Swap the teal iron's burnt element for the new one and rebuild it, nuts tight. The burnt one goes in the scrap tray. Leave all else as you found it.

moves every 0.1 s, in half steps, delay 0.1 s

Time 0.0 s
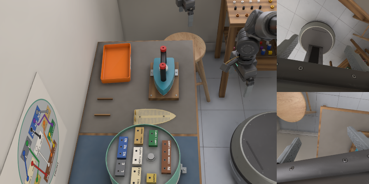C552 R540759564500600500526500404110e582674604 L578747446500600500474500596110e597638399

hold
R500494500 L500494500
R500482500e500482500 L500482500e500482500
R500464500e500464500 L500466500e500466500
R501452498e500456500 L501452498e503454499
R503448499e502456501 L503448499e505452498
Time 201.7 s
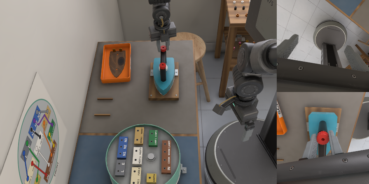C552 R510759513500600500600500508027e518665567 L562727390500600500474500596110e579609352

R501498498500622500500e501504504
R501498498500622500500
R501498498500624500500e501502504
R501498498500616500500
R501498498500576500500
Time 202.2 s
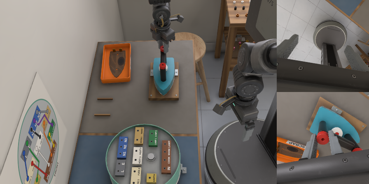C552 R510759512500600500550500413027e518666567 L563727390500600500474500596110e579609352

hold
R500498500500504500500
hold
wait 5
R498498499500498500510
R498498499500488500500
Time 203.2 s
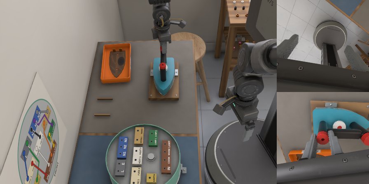C552 R510759512500600500519500402027e518666567 L563727390500600500474500596110e579609352

R498498499500448500500e500492500
R500498500500404500500
R502498501500382500500
R502498501500380500500e500492500
R500500500500378500500
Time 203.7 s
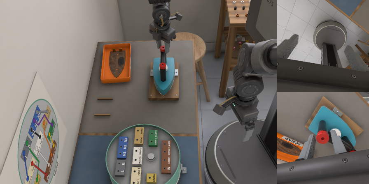C552 R510759512500600500578500437037e518666567 L563727389500600500474500596110e579609352

R500500500499378502500
R501500498500378500500e499494497
R500500500500378500500
R500500500500376500500
R502500501499378502500e501494498
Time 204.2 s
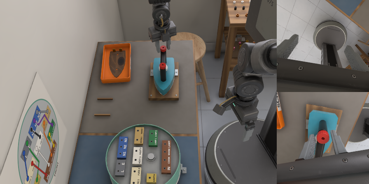C552 R510759512500600500591500542037e518664567 L563727390500600500474500596110e579609352

R500500500499378502500
R500500500500376500500
R500500500500376500500
R500500500500378500500e498492493
R500500500499378502500
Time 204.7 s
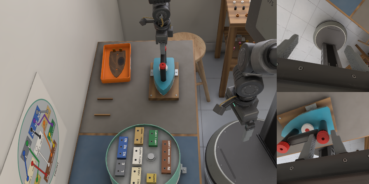C552 R510759512500600500503500600037e518664566 L563727390500600500474500596110e579609352

R501498498499378502500
R502500501500378500500
R500500500500376500500e499492496
R500500500500378500500
R500498500500378500500
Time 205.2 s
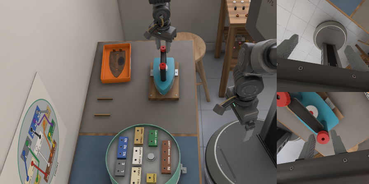C552 R510759512500600500411500546037e518662566 L563727390500600500474500596110e579609352

R500498500500376500500
R500500500499378502500e501490498
R500500500499378502500
R500500500500376500500
R500500500500376500500
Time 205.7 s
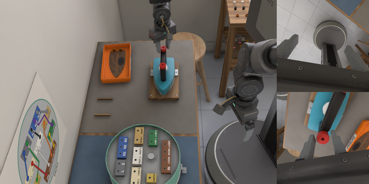C552 R510759512499600500420499440037e518660565 L563727390500600500474500596110e579609352

R500500500500386500478e500494500
R500500500500424500500
R500500500502478501500
R500500500500542500500
R500500500500594500500
